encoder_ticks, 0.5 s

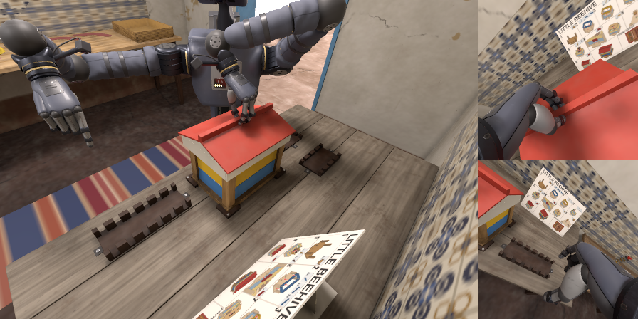R joints 87 72 -57 94 99 -84 -11, 520 -381 297, -1 0 -100, 82 57 -1, 54, tips 15 0 125, 15 94 125, 6 43 74, -10 40 66, -22 39 60. L joints 131 10 -103 115 101 -100 140, 410 29 263, 3 1 -100, -72 -69 -3, 10, tips 14 -34 124, 26 -58 125, 7 -59 125, -10 -43 56, -22 -42 51. Torso joints 631. Base. Camera 1006 -42 635, -73 9 -67, 9 100 4
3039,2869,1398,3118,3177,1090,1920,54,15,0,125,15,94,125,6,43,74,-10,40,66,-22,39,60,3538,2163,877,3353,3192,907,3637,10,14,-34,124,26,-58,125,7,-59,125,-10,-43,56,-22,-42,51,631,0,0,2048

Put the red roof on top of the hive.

3038,2870,1398,3120,3177,1092,1920,53,15,-1,125,15,94,125,6,43,74,-10,40,65,-21,39,59,3529,2155,858,3367,3180,927,3659,0,18,-62,111,21,-43,119,5,-46,118,-10,-44,55,-21,-41,52,633,0,0,2048
